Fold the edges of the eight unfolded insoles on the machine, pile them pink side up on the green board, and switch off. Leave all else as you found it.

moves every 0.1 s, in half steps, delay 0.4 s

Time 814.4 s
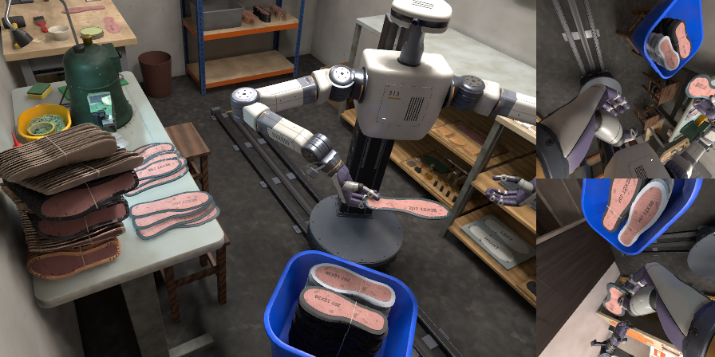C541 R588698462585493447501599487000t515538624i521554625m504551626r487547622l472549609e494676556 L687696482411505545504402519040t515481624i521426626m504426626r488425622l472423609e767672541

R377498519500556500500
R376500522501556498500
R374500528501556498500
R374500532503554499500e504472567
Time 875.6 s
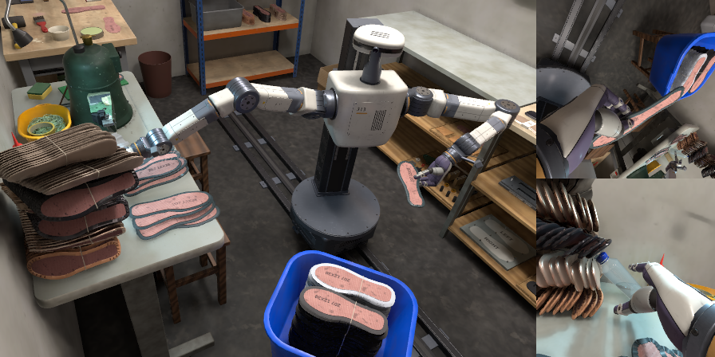C541 R384720493454568442421440492095t515521628i524623616m504639614r484636606l465619590e492676561 L654736533404502471494401514000t515463624i521448626m504450625r488452622l472451609e755708611

R495500509i500503498 B500500502
R486500523500502500500t499500500i500503498 B500500506
R476500538500506500500 B500500511
R470500551500508500500i501502498 B500500515
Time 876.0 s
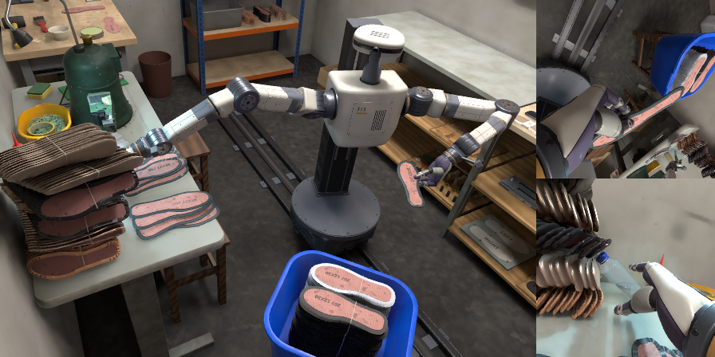C541 R384720493454568442421440492095t513521628i524623616m504639614r484636606l465619590e492676561 L654736533404502471494401514000t515463624i521448626m504450625r488452622l472451609e755708611

R466498560500508500500t499500500 B500500518
R464498566500508500500 B500500519
R462500565500508500500i500503498 B500500519
R465502558500508500500i500503498 B500500518
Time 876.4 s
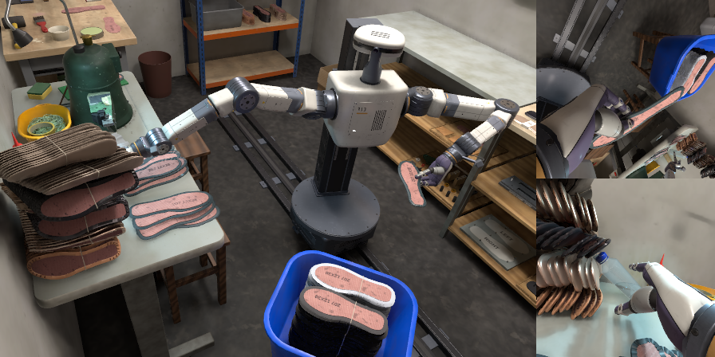C541 R384720493454568442420440492095t512521628i524624615m504639614r484636606l465619590e492676562 L655736534405502470494401514000t515463624i521448626m504450625r488452622l472451609e755708613

R470502549500506500500 B500500515
R482500534 B500500510
R490498518500502500500
hold
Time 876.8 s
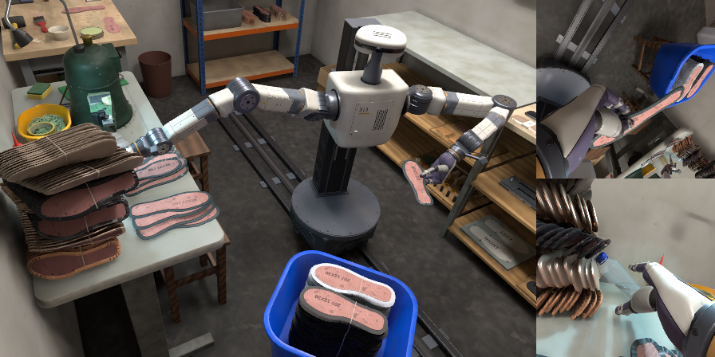C541 R384720493454568442420440492095t511521628i525623616m504639614r484636606l465619590e492676561 L660736537406502465493401513000t515463624i521448626m504450625r488452622l472451609e756708621

Ri500502498
R500502500
hold
Ri500503498
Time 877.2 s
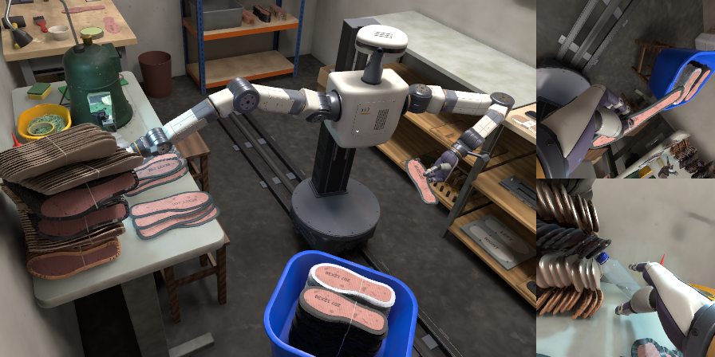C541 R384720493455568442420440492095t511521628i524624615m504639614r484636606l465619590e492676561 L663736538408502462493401513000t515463624i521448626m504450625r488452622l472451609e756708626

R500500500i500503498
hold
hold
R500500500
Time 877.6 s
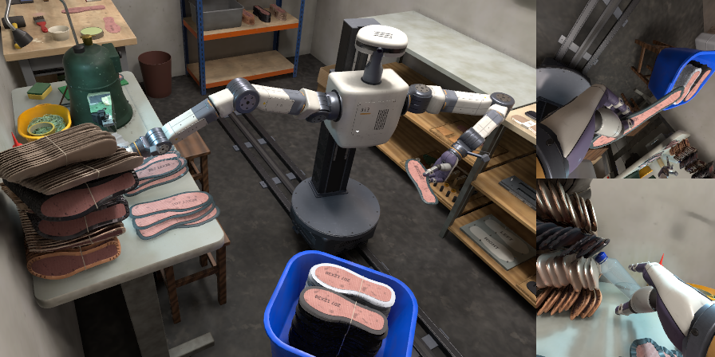C541 R384720494455568442420440492094t511521628i524622616m504639614r484636606l465619590e492676561 L663736538408502462493401513000t515463624i521448626m504450625r488452622l472451609e756708625

hold
hold
hold
Rt501500500i500503498
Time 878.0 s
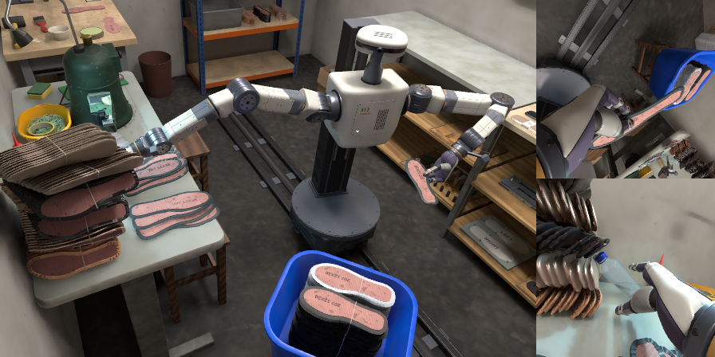C541 R384720494455568442420440492095t511521628i524623615m504639614r484636606l465619590e492676561 L663736538408502462493401513000t515463624i521448626m504450625r488452622l472451609e756708625

Rt516508500i501505497m500502499
Rt543525492i501510492m500506496r499502498l499500500
Rt553545476i502517484m500509493r499505496l498501498
Rt538558459i502513488m500510491r498507493l497503496
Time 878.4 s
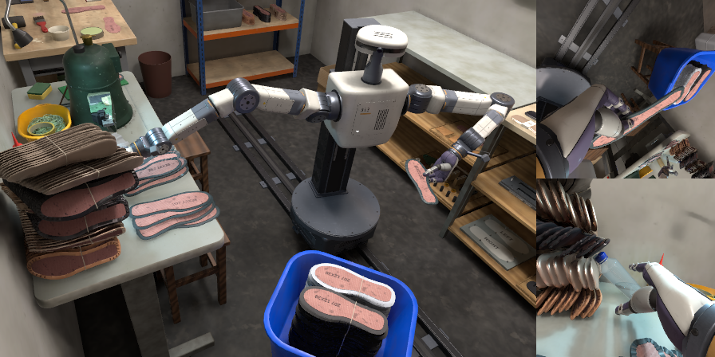C541 R384720494455568442420440492095t511521628i524624615m504639614r484636606l465619590e492676561 L663736538408502462493401513000t515463624i521448626m504450625r488452622l472451609e756708625

Rt503558455m500508492r499506494l496503495
Ri501504495
Ri500504496
Rt493506497m500501499
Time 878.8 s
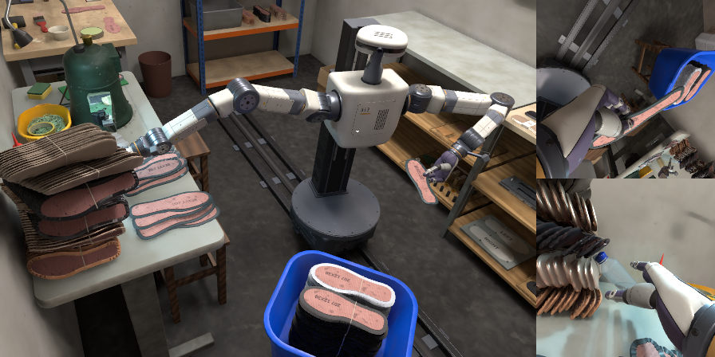C541 R384720494455568442420440492080t555544620i525632609m504645610r484639604l464619590e492676561 L663736538408502462493401513000t515463624i521448626m504450625r488452622l472451609e756708625

Rt496502499i500501499
Rt497501500i500501498
Rt499500500
Rt499501499i500501499
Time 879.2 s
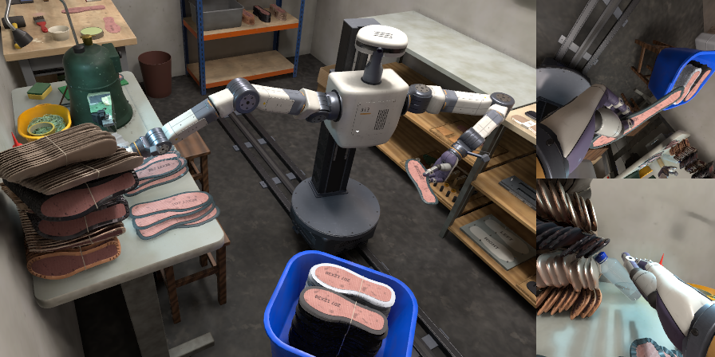C541 R384720494455568442420440492030t560601576i526639602m504653603r482645598l460622585e492676561 L663736538408502462493401513000t515463624i521448626m504450625r488452622l472451609e756708625

Rt498502499i501504495
Rt500501499
Rt501500500
Ri500500499
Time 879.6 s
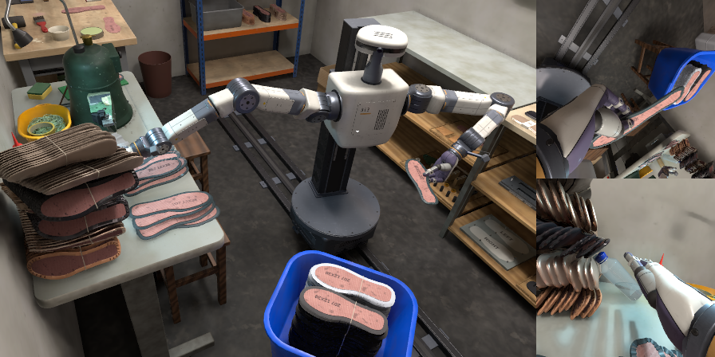C541 R384720494455568442420440492029t556603575i526640602m504654602r482645598l460622585e492676561 L663736538408502462493401513000t515463624i521448626m504450625r488452622l472451609e756708625

hold
Rt501500500i500500499
Ri500504495
Rt499500500
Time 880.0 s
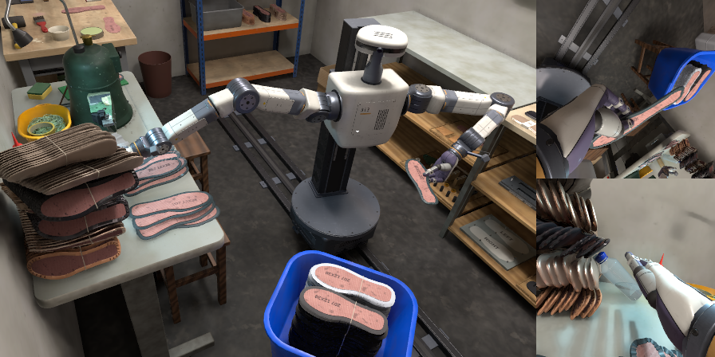C541 R384720494455568442420440492028t556604574i527641600m504654602r482645598l460622585e492676561 L663736538408502462493401513000t515463624i521448626m504450625r488452622l472451609e756708625

hold
hold
hold
hold
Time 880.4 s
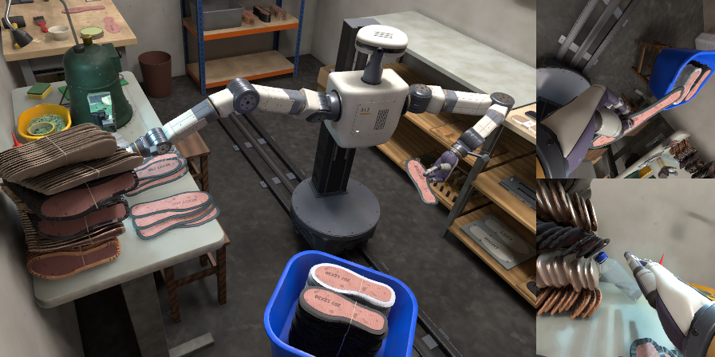C541 R384720494455568442420440492028t557603574i526639602m504654602r482645598l460622585e492676561 L663736538408502462493401513000t515463624i521448626m504450625r488452622l472451609e756708625

hold
hold
hold
hold
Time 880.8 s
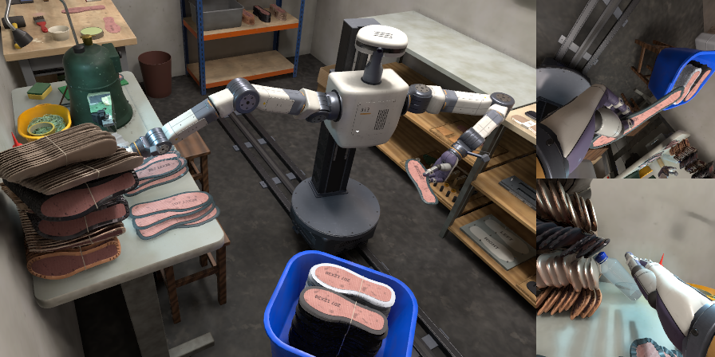C541 R384720494455568442420440492028t556604574i526640601m504654602r482645598l460622585e492676561 L663736538408502462493401513000t515463624i521448626m504450625r488452622l472451609e756708625

hold
hold
hold
hold
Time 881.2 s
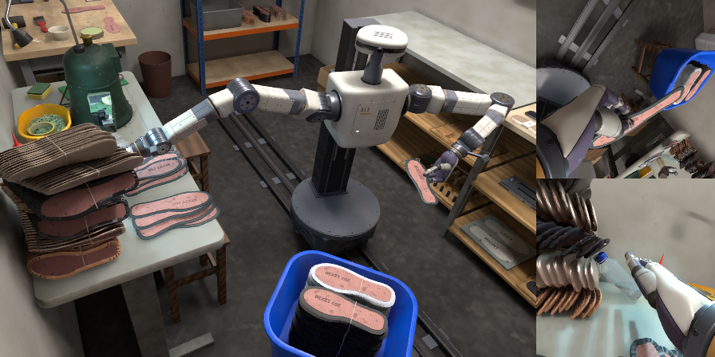C541 R384720494455568442420440492028t556604574i526640601m504654602r482645598l460622585e492676561 L663736538408502462493401513000t515463624i521448626m504450625r488452622l472451609e756708625

Re506500487
Re513502475
Re518506468
Re518508468
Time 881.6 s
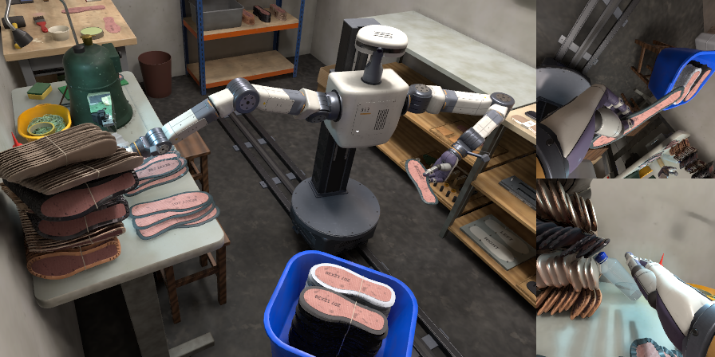C541 R384720494455568442420440492028t556604574i526640601m504654602r482645598l460622585e492676561 L663736538408502462493401513000t515463624i521448626m504450625r488452622l472451609e756708625

Re518510466
Re519514464
Re519518464
Re518522466
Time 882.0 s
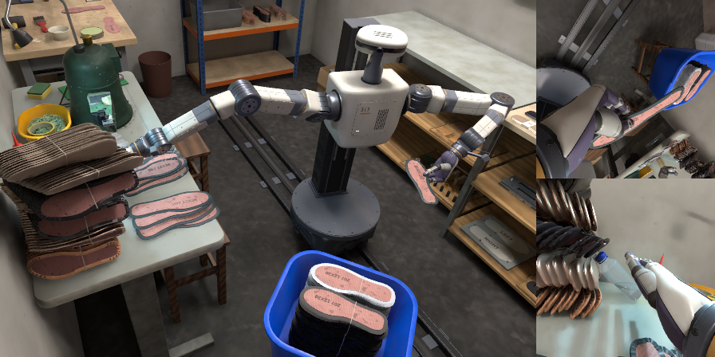C541 R384720494455568442420440492028t556604574i526640601m504654602r482645598l460622585e495677555 L663736538408502462493401513000t515463624i521448626m504450625r488452622l472451609e756708625

Re518524466
R497502497499500497500e507524479
R493506491494498494500e488514509
R488510487489498488500
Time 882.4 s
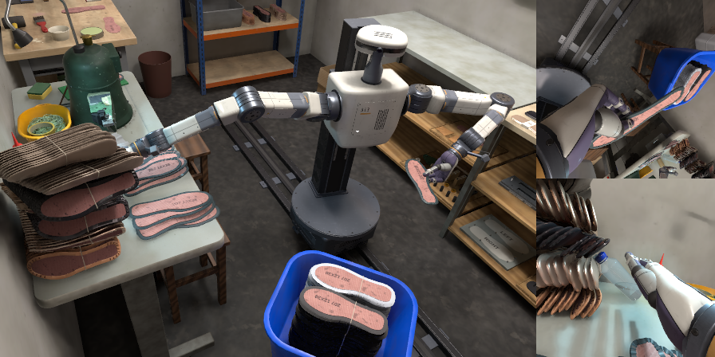C541 R384720494455568442420440492029t556604574i526640601m504654602r482645598l460622585e499680549 L663736538408502462493401513000t515463624i521448626m504450625r488452622l472451609e756708625

R486510485488496485500
R489512482490496486500
R489512482489496488500
R489508482487496489500
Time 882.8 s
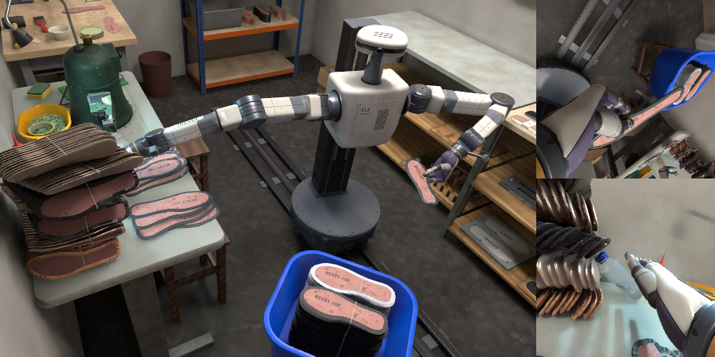C541 R383721492457568440419442493029t556604574i526640601m504654602r482645598l460622585e497683549 L663736538408502462493401513000t515463624i521448626m504450625r488452622l472451609e756708625

R487506483487496489500
R487504489491498490500e483560513
R490504499
R495500502497500497500
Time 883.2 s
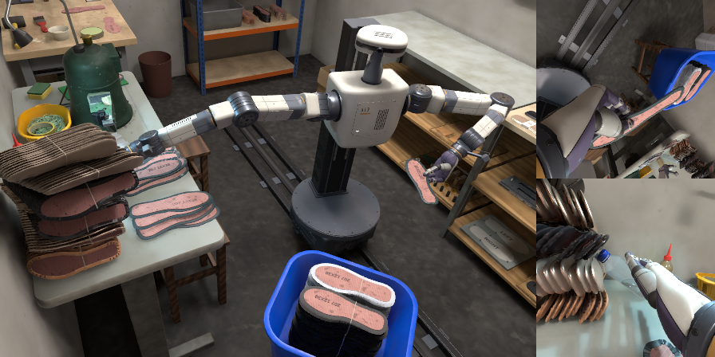C541 R382723489465567435414449494029t556604574i526640601m504653602r482645598l460622585e491687556 L663736538408502462493401513000t515463624i521448626m504450625r488452622l472451609e756708625

hold
hold
hold
hold
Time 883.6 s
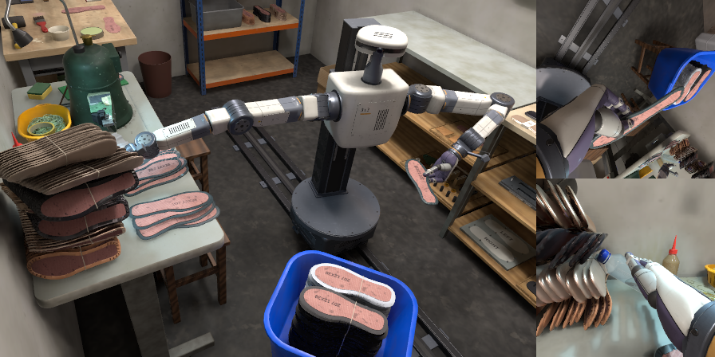C541 R379724487470565430411454496029t556604574i526640601m504653602r482645598l460622585e488697559 L663736538408502462492401513000t515463624i521448626m504450625r488452622l472451609e756708625

hold
hold
hold
hold
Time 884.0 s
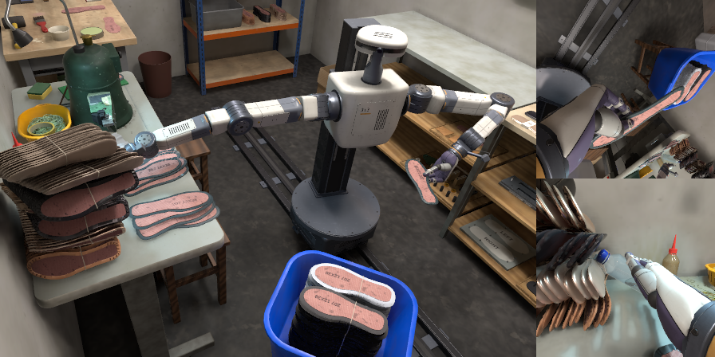C541 R379724487470565430411455496029t556604574i526641601m504653602r482645598l460622585e488697559 L663736538408502462493401513000t515463624i521448626m504450625r488452622l472451609e756708625

hold
hold
hold
hold
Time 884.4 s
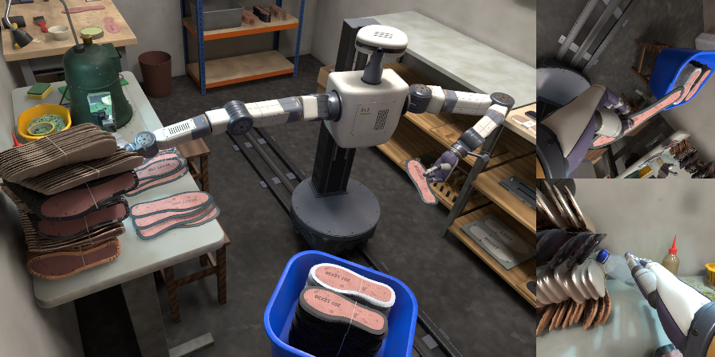C541 R379724487470565430411455496029t556604574i526641601m504653602r482645598l460622585e488697559 L663736538408502462493401513000t515463624i521448626m504450625r488452622l472451609e756708625

hold
hold
hold
hold
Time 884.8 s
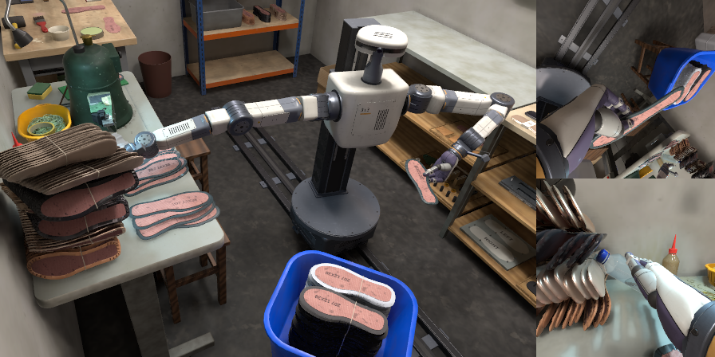C541 R379724487470565430411455496029t556604574i526641601m504653602r482645598l460622585e488697559 L663736538408502462493401513000t515463624i521448626m504450625r488452622l472451609e756708625

hold
hold
hold
hold
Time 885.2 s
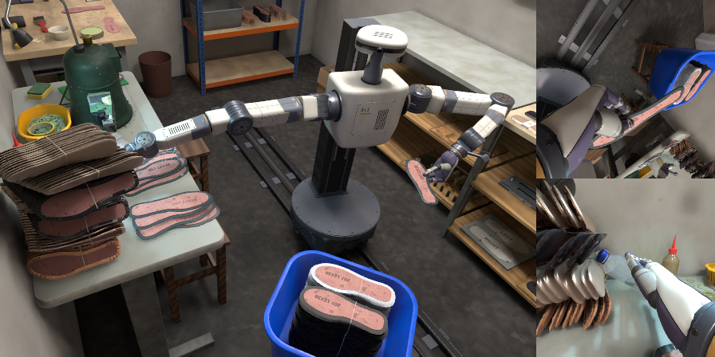C541 R379724487470565430411455496029t556604574i526641601m504653602r482645598l460622585e488697559 L663736538408502462493401513000t515463624i521448626m504450625r488452622l472451609e756708625

hold
hold
hold
hold
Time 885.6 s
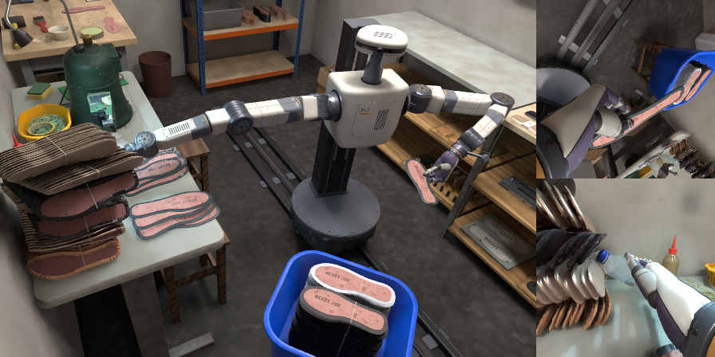C541 R379724487470565430411455496029t556604574i526641600m504653602r482645598l460622585e488697559 L663736538408502462493401513000t515463624i521448626m504450625r488452622l472451609e756708625

hold
hold
hold
hold
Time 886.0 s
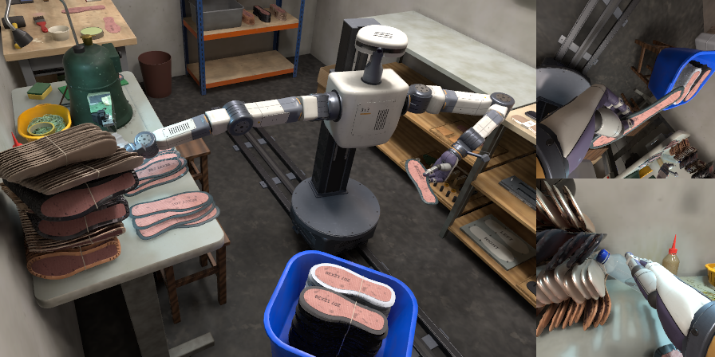C541 R379724487470565430411455496029t556604574i526641600m504653602r482645598l460622585e488697559 L663736538408502462493401513000t515463624i521448626m504450625r488452622l472451609e756708625

R501500498496500499500
R502500494493500495500
R505502493492500493500
R505502493494500494500
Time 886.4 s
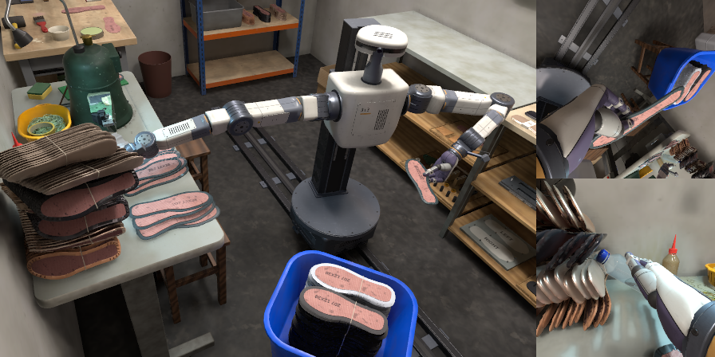C541 R379724487470565430411455496029t556604574i526641600m504653602r482645598l460622585e488697559 L663736538408502462493401513000t515463624i521448626m504450625r488452622l472451609e756708625

R505502493491498495500
R503500492491498495500
R502502494491500495500
R504500495493500495500
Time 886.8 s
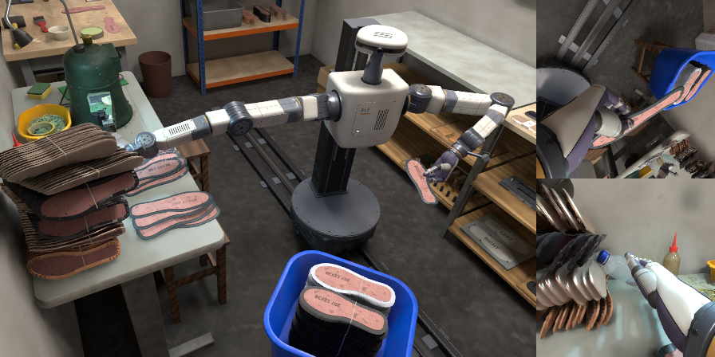C541 R380724485472562427409458498029t556604574i526641600m504653602r482645598l460622585e488698559 L663736538408502462493401513000t515463624i521448626m504450625r488452622l472451609e756708625

R503500497
hold
hold
hold
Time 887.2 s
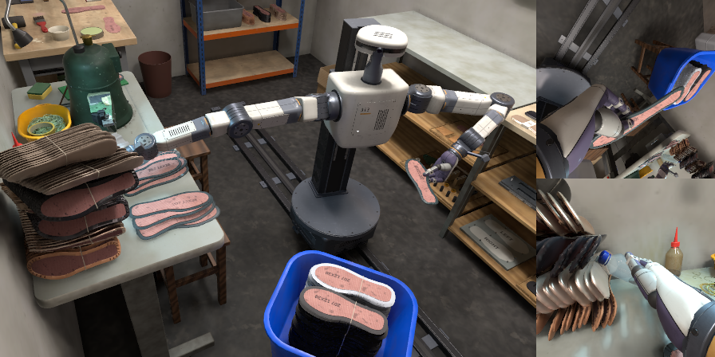C541 R381724484475559423408461500029t556604574i526641600m504653602r482645598l460622585e487699559 L663736538408502462492401513000t515463624i521448626m504450625r488452622l472451609e756708625

Lt500489496
hold
hold
hold
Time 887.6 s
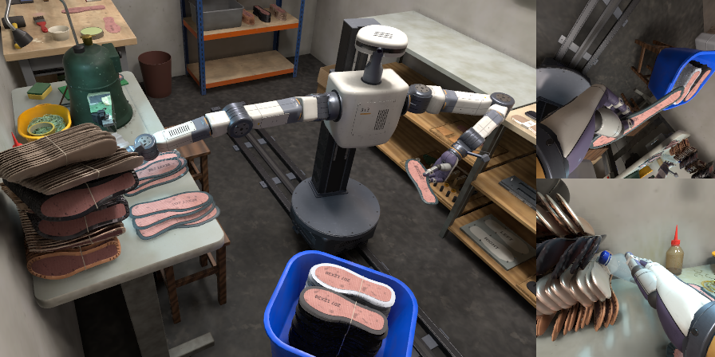C541 R381724484475558423408461500029t556604574i526641600m504653602r482645598l460622585e488700559 L663736538408502462493401513000t515463624i521448626m504450625r488452622l472451609e756708625

hold
hold
Ri500500499
hold
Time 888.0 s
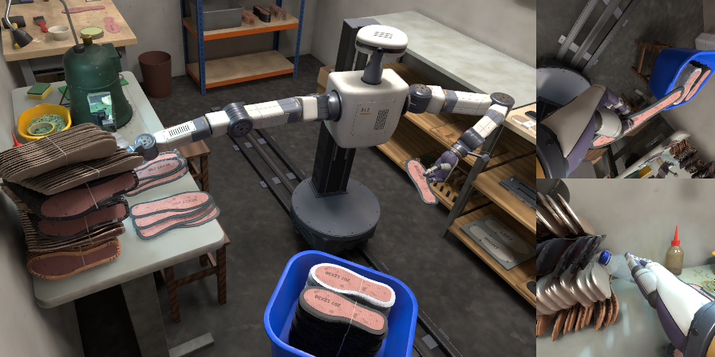C541 R381724484475558423408461500029t556604574i526641600m504653602r482645598l460622585e487700559 L663736538408502462493401513000t515463624i521448626m504450625r488452622l472451609e756708625

Ri500500499
Ri501504495
Ri501505494
Ri501505493
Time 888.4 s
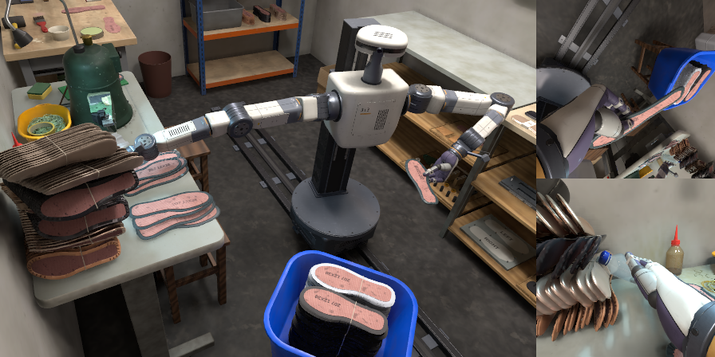C541 R381724484475558423408461500028t556604574i526640601m504653602r482645598l460622585e487700559 L663736538408502462493401513000t515463624i521448626m504450625r488452622l472451609e756708625

Ri500503496
Ri500500499
hold
Ri500499500
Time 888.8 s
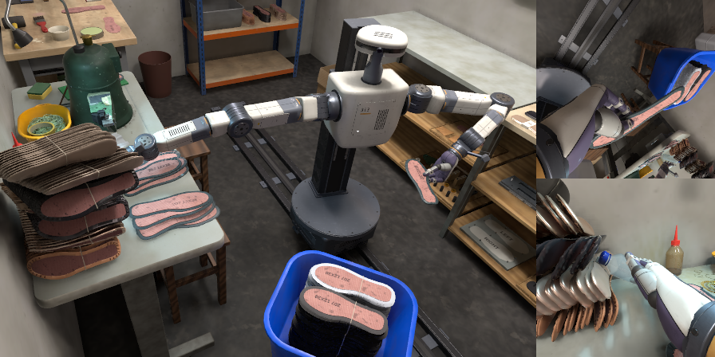C541 R381724484475558423408461500029t556604574i527642600m504653602r482645598l460622585e488700559 L663736538408502462493401513000t515463624i521448626m504450625r488452622l472451609e756708625

Ri500503495
Ri501504494
Ri501505493
Ri501503495
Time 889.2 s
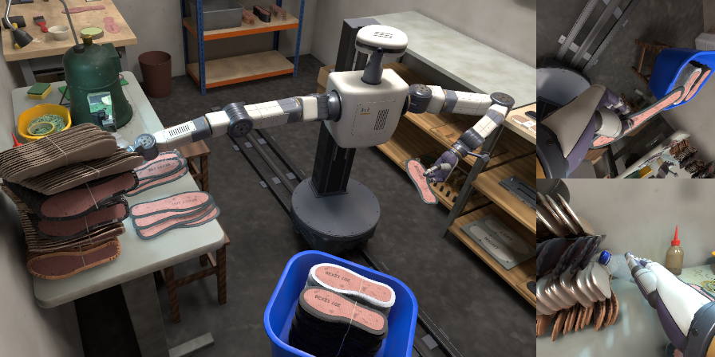C541 R381724484475558423408461500028t556604574i526640601m504653602r482645598l460622585e487700559 L663736538408502462493401513000t515463624i521448626m504450625r488452622l472451609e756708625

Ri500499500
hold
hold
Ri500504494
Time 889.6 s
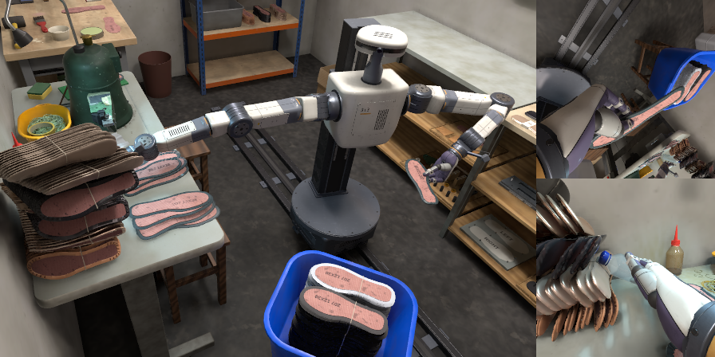C541 R381724484475558423408461500029t556604574i527641600m504653602r482645598l460622585e488700559 L663736538408502462493401513000t515463624i521448626m504450625r488452622l472451609e756708625

Ri500505493
Ri500505493
Ri500503496
Ri500499500
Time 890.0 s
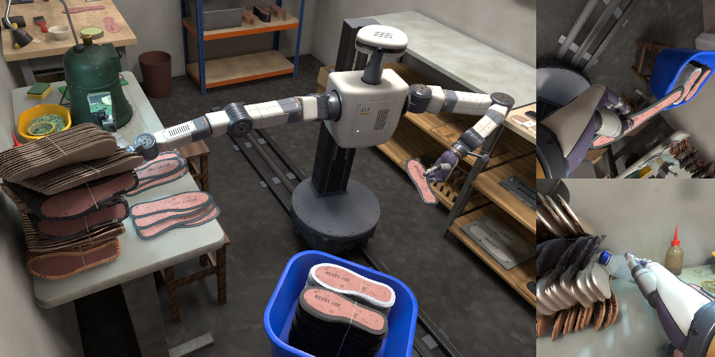C541 R381724484475558423408461501028t556604574i526639602m504653602r482645598l460622585e487700559 L663736538408502462493401513000t515463624i521448626m504450625r488452622l472451609e756708625

R501502498
R501504496i500499500
Ri501504495
Ri501504494
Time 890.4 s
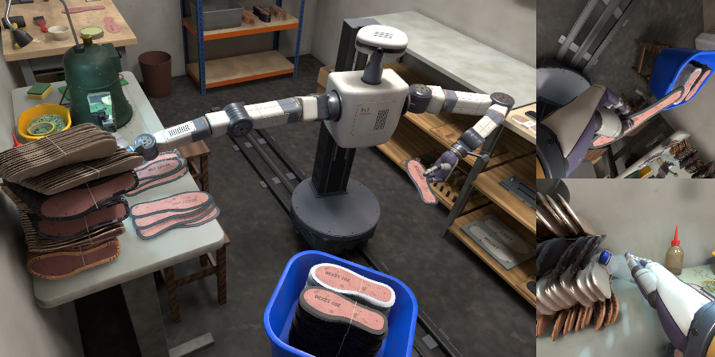C541 R381724484475558423408461500029t556604574i526642599m504653602r482645598l460622585e488700559 L663736538408502462493401513000t515463624i521448626m504450625r488452622l472451609e756708625

Ri501504494
Ri501503494r500501499
Ri500500499
hold
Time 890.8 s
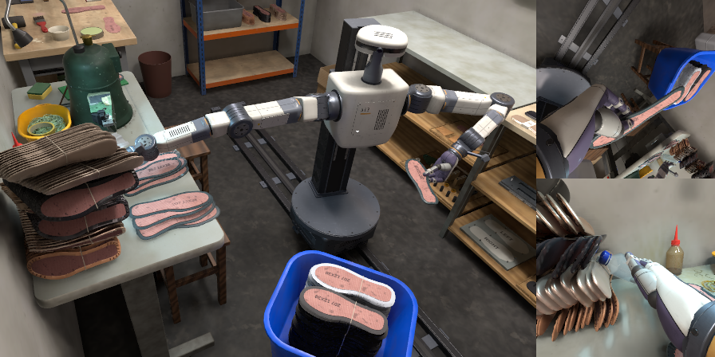C541 R381724483475558423408461501028t556604574i526640601m504653602r482645598l460622585e488700559 L663736538408502462493401513000t515463624i521448626m504450625r488452622l472451609e756708625

Ri500499501r500499501
Ri500502497
Ri500503496
hold
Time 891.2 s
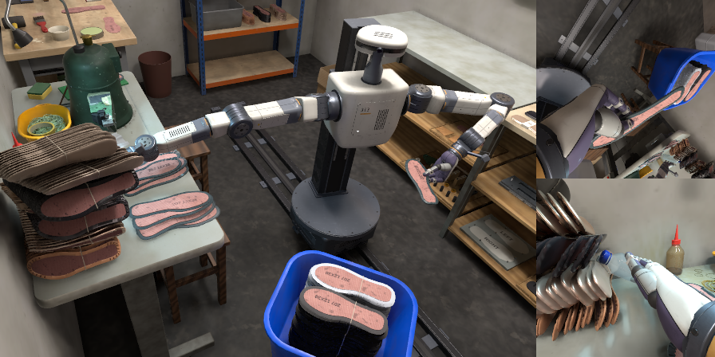C541 R381724483475558423408461501029t556604574i527641600m504654602r482646597l460622585e488700558 L663736538408502462493401513000t515463624i521448626m504450625r488452622l472451609e756708625

Ri500503495
R502502501i501503495
R505502504i501503495
R509504505i501504495r500501499
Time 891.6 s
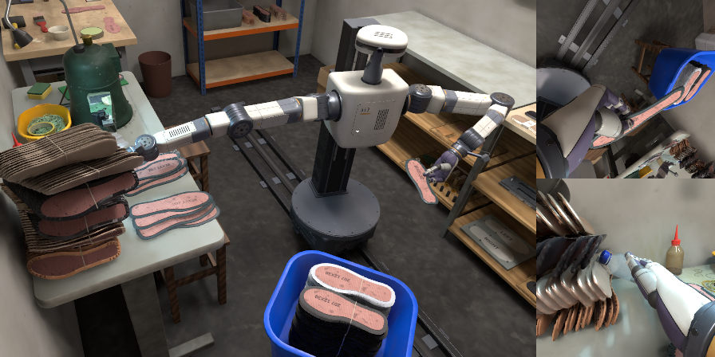C541 R381724483475558423408461501029t556604574i526641600m504654602r483645597l460622585e488700558 L663736538408502462493401513000t515463624i521448626m504450625r488452622l472451609e756708625

R511504506i500503496r500499500
R511506504i500502498e489472532
R509506503i500502497m500499501e488482536
R512506502i500502497e487486531
